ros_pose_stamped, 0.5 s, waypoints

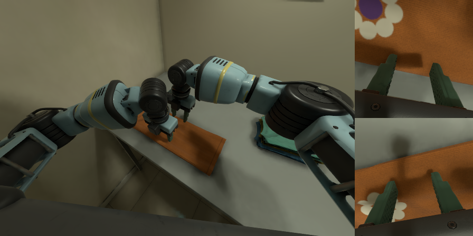R 569 33 852, -2 1 -100, -46 -89 0, 49. L 464 86 852, 8 -4 -100, -46 -89 0, 48. Base. Head 6 49. Camera 210 8 1253, 66 7 -75, 10 -99 0
right_pose: {position: {x: 0.5690, y: 0.0333, z: 0.8517}, orientation: {x: -0.971, y: 0.237, z: 0.013, w: 0.004}}
right_gripper: {position: 0.0491}
left_pose: {position: {x: 0.4639, y: 0.0859, z: 0.8524}, orientation: {x: 0.971, y: -0.236, z: 0.044, w: 0.008}}
left_gripper: {position: 0.0479}
base: {forward: 0.0000, left: 0.0000, turn_left: 0.000}
head: {pan: 0.100, tilt: 0.851}

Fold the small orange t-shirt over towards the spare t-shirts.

right_pose: {position: {x: 0.5694, y: 0.0321, z: 0.8179}, orientation: {x: -0.971, y: 0.237, z: 0.013, w: 0.004}}
left_pose: {position: {x: 0.4644, y: 0.0855, z: 0.8182}, orientation: {x: 0.971, y: -0.236, z: 0.044, w: 0.008}}
